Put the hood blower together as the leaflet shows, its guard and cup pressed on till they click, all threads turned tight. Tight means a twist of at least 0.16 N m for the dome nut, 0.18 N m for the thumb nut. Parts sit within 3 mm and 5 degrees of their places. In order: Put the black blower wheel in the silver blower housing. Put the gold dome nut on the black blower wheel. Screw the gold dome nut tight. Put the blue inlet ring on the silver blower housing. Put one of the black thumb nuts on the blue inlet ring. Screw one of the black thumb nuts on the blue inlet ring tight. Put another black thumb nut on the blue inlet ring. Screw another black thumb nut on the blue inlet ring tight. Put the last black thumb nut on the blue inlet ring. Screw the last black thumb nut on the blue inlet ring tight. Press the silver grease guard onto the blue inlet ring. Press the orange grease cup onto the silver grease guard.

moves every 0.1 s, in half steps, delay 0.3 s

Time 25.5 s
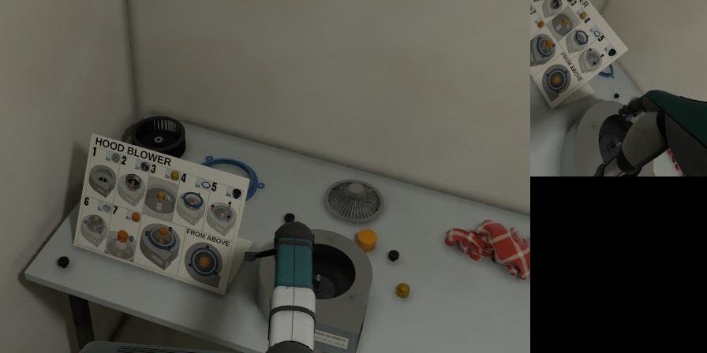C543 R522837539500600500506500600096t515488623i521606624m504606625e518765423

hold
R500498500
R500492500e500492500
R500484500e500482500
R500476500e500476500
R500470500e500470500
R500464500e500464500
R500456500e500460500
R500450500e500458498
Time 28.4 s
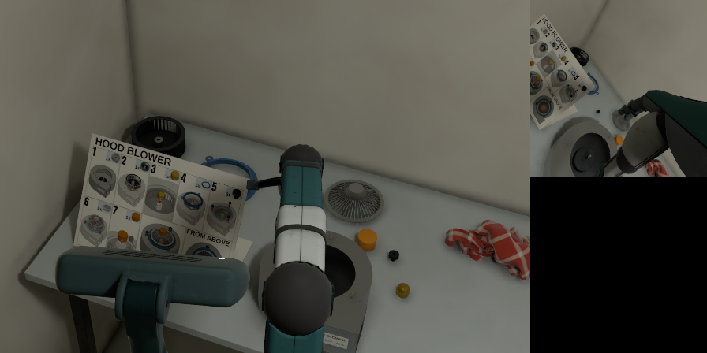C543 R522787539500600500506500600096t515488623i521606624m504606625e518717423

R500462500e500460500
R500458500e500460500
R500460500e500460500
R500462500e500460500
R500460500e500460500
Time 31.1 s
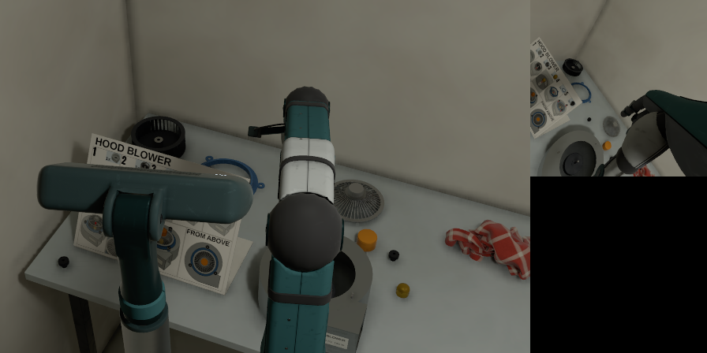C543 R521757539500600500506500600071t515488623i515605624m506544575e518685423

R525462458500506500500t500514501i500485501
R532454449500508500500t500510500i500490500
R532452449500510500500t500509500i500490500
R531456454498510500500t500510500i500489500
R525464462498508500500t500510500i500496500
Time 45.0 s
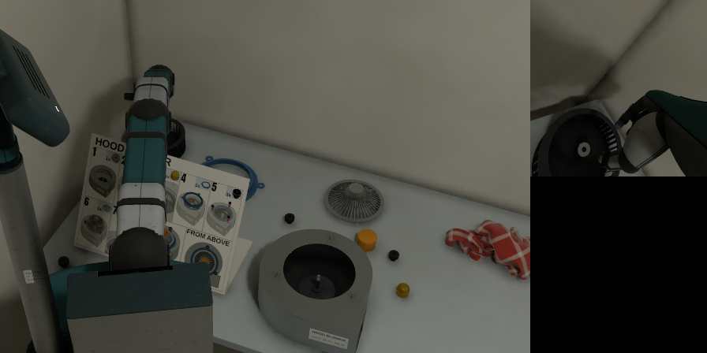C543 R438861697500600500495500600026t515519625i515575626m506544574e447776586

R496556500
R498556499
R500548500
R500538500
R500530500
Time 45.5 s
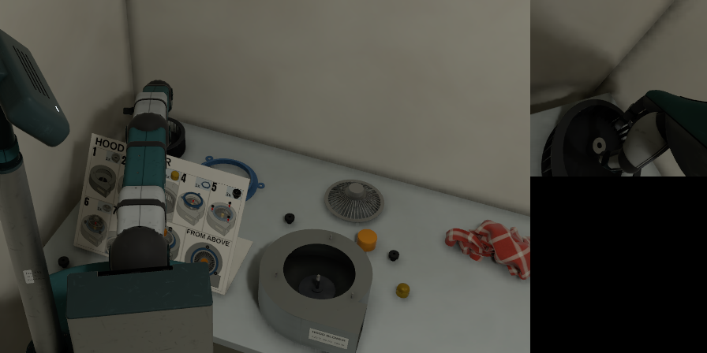C543 R436875697500600500495500600026t515519625i515575626m506544574e446788587

R500524500
R500514500
hold
hold
Rt500505500i500494500
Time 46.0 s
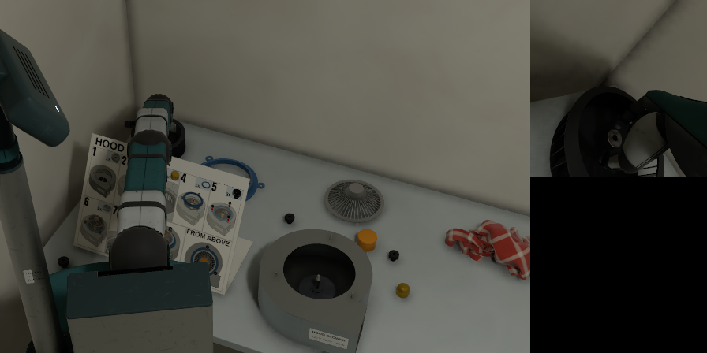C543 R436886697500600500495500600026t515519625i515575626m506544574e446799586

hold
Rt500505500i500494500
Rt500505500i500493500
Rt500504500i500494500
Rt500505500i500493500
Rt499505500i500493500
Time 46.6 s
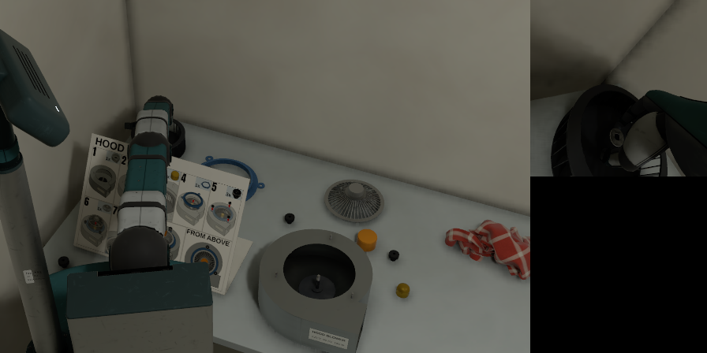C543 R436886697500600500495500600019t516523625i516570626m506544574e446800586

Rt499505500i499498500
R500500500t500503499i501493498
Rt501510497i502486496m500500498
Rt502517494i504479492m500500497
Rt502520493i504479492m500500497
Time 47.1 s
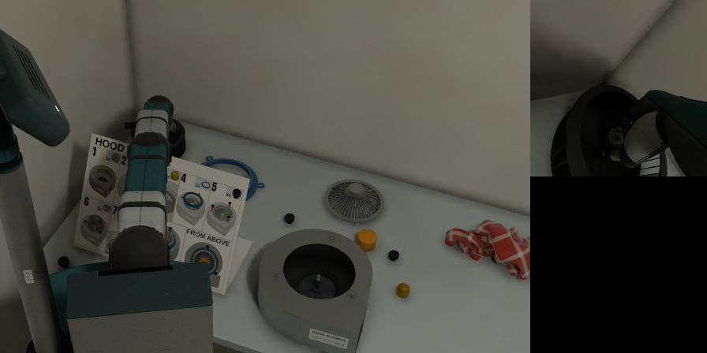C543 R436886697500600500495500600011t515528625i515564627m506544574e446800586

Rt501521493i503479492m500500497
Rm500500497
Rm500500497
Rt502521494m500500497
hold
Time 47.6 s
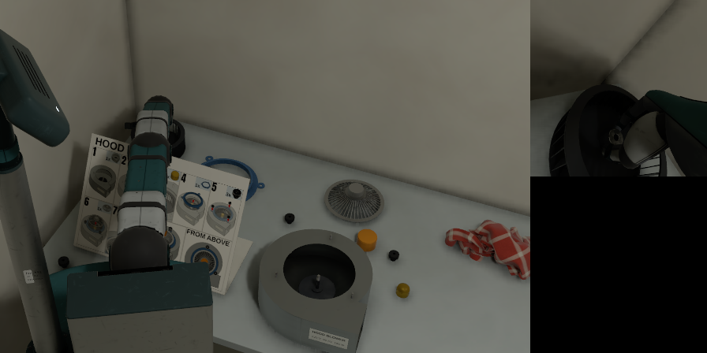C543 R436886697500600500495500600009t516528624i517562626m506544571e446800586

Rm500500497
hold
R500496500m500500497
R503472499
R511448497m500501497
R542442481500506500500
R572450463500510500500
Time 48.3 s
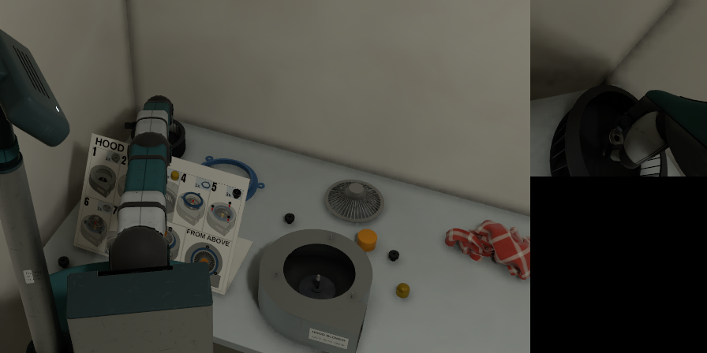C543 R436886697500600500495500600009t515528624i515561626m506544565e446800586

R589456456500512500500
R591462456500514500500
R591464456498514499500
R593464457497514501500
R595462457497516501500
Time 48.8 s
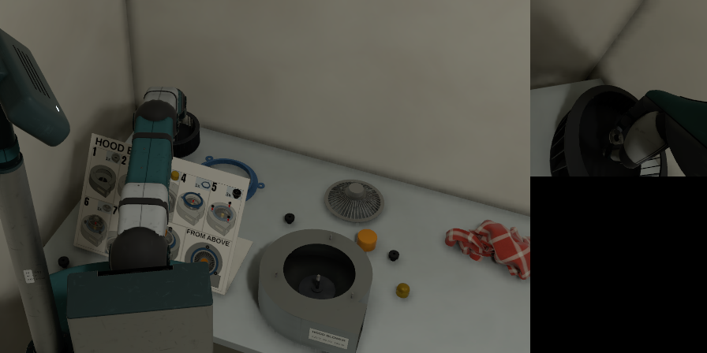C543 R449874690500600501501499600010t515528625i515561626m506545563e452775586

R593464457500516500500
R594464455500516500500
R597464454498516499500
R596464451498516499500
R592466447498516499500
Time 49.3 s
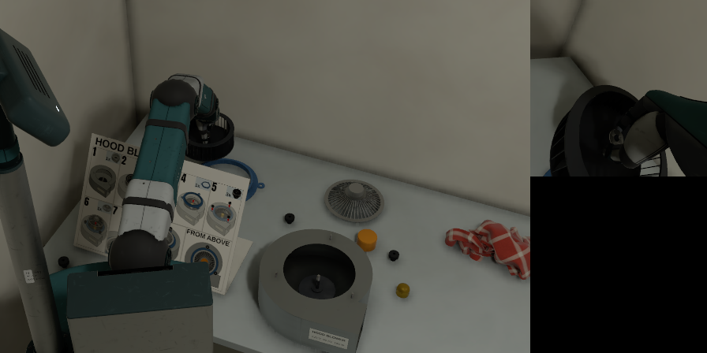C543 R474864678500600501516499599010t515528625i515561626m506545563e463758580

R587468442498516499500
R586470437500516500500
R581472432500516500500
R578472426497516501500
R572474423497516501500
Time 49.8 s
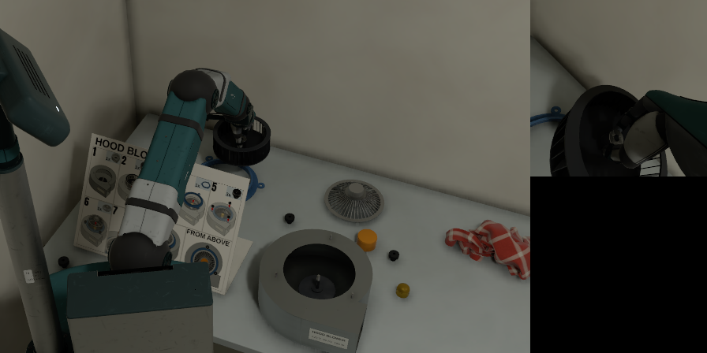C543 R499855664500600500531500595010t515528625i515561626m506545563e473746571

R568478418500518500500
R562480413500518500500
R556482407498516499500
R550486402498516499500
R544490399500518500500
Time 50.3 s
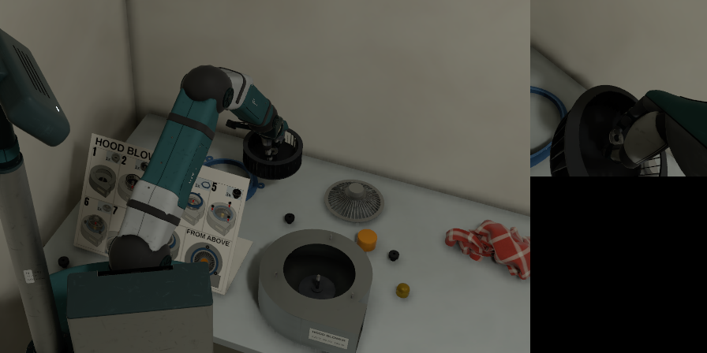C543 R519849644500600501546500589010t515528625i515561626m506545563e480735560

R536492397500518500500
R533494395497516501500t503522493
R527496394497516501500
R523498392498518499500
R521498391500520500500
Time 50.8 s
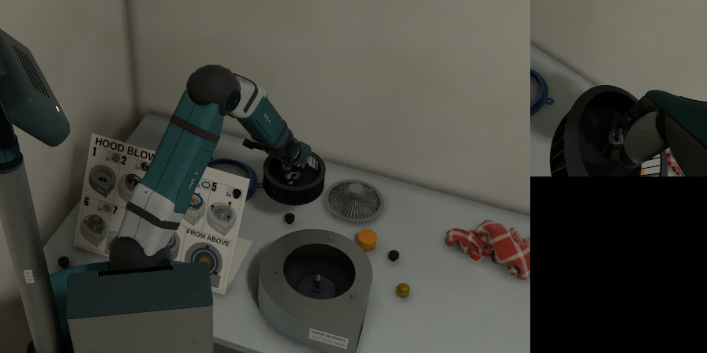C543 R531846618500600501560499580010t515528625i515561626m506545563e484725546

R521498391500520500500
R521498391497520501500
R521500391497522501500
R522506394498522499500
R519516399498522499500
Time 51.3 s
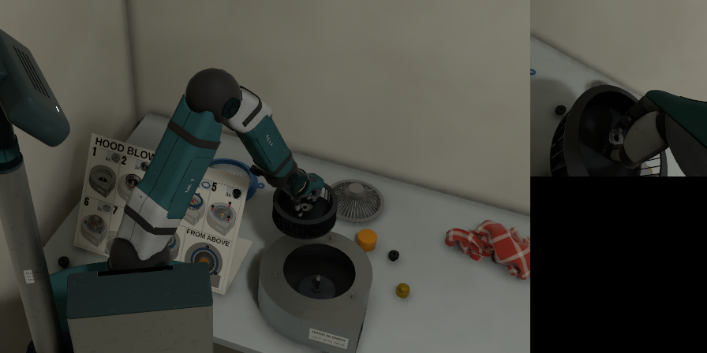C543 R537845589500600501573499568010t516528625i515561626m506545563e484718533

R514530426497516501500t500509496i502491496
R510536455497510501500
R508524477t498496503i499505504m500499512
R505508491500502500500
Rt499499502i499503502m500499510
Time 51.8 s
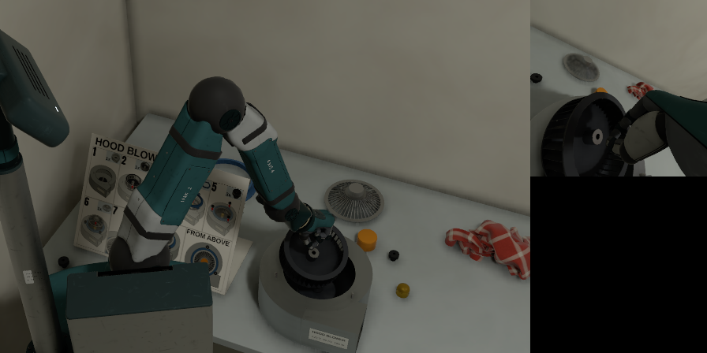C543 R541848563500600501585500553000t517540622i517550622m506545562e487716525

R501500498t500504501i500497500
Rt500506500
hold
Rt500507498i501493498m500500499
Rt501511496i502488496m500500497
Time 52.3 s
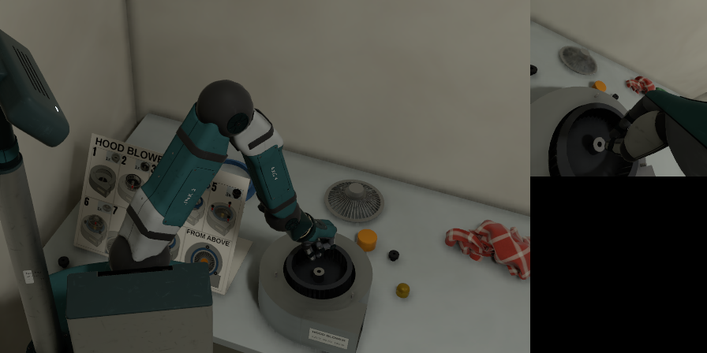C543 R542852561500600500586500551000t515538624i517554626m506543574e490718525

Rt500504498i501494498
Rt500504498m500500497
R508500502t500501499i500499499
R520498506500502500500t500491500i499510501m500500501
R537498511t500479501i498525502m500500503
